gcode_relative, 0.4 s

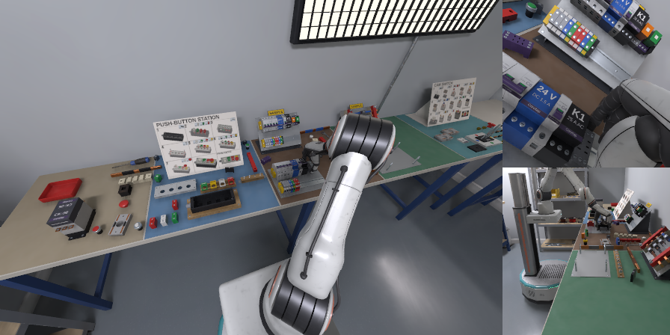R 601 -411 880, 1 0 -100, 100 -6 1, 40, tips 22 24 177, 21 109 178, 9 62 105, -14 57 94, -30 56 85. Base. Head -19 45. Camera 19 128 1588, 67 -23 -71, -32 -95 0

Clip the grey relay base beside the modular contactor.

G91 G1 X2.2 Y-0.6 Z-0.5 A0.0 B0.0 C0.0 S31.2
M100 (thumb) 0.1 6.4 0.0
M100 (index) 0.0 -6.2 0.0
